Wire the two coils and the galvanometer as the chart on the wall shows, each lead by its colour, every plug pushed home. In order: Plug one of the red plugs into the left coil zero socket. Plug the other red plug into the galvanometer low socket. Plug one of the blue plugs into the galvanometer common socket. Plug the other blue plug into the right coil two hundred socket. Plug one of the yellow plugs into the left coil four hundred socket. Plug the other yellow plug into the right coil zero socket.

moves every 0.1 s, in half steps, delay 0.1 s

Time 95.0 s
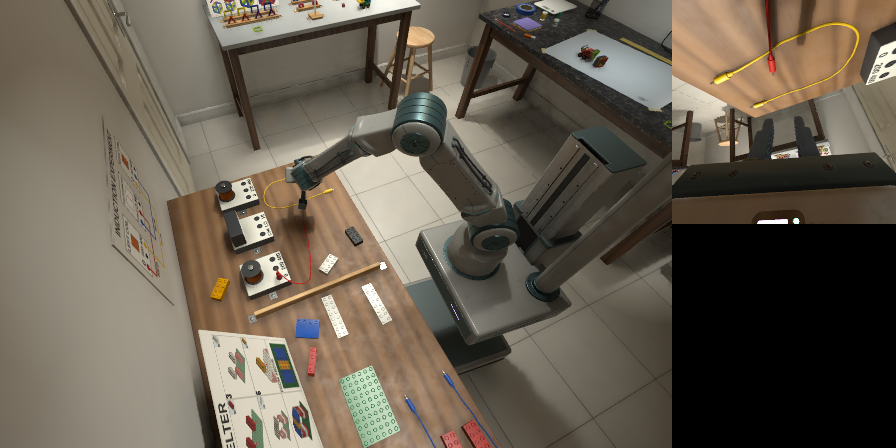C555 R471708449485571569401491488026e539606386

R501566502507498492500
R500532500
R499508498
hold
R502500499
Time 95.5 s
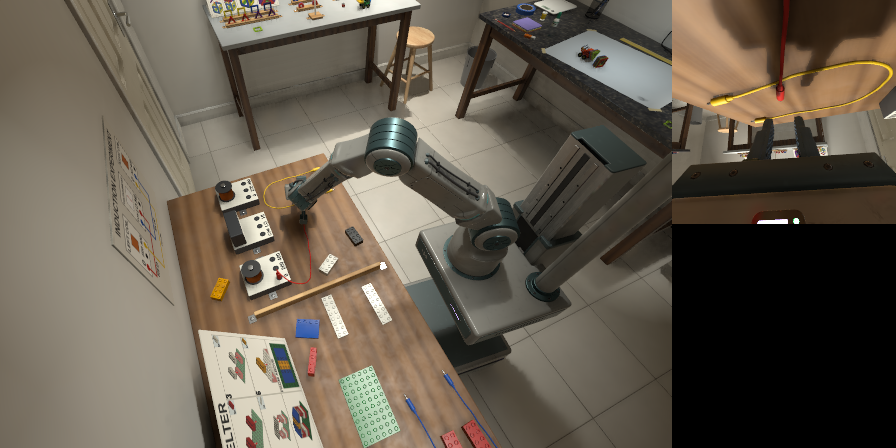C555 R471722450489567573401500485026e529616383

R500504500500502500500
R503522500500508500500
R503544500500514500500
R503554500500512500500
R503546500
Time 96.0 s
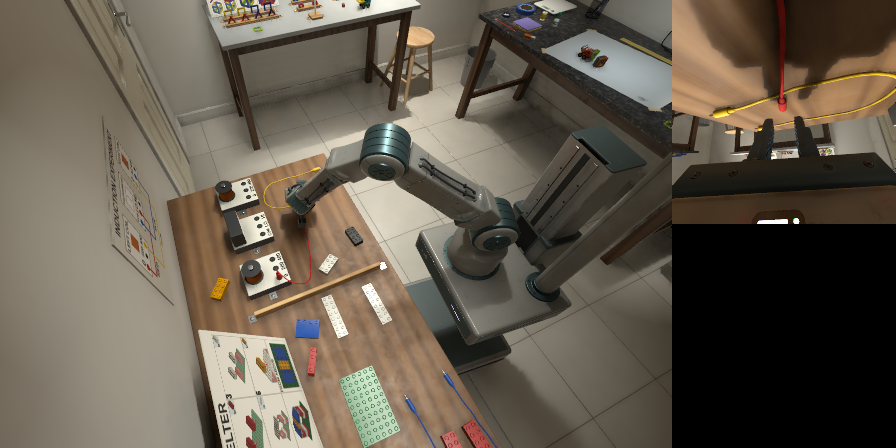C555 R471728450494567574400500492026e527619383

R502528499500502500500
hold
hold
hold
hold
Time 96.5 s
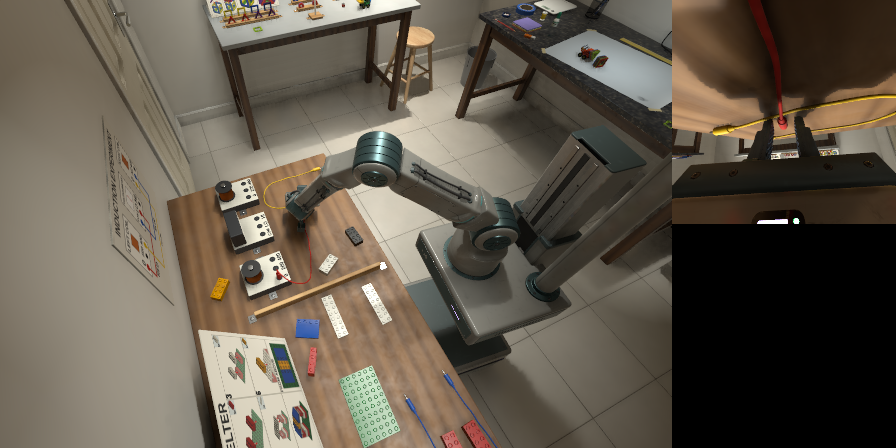C555 R472732450495567574400500493026e523624383

hold
hold
hold
R500500500500500500474
hold
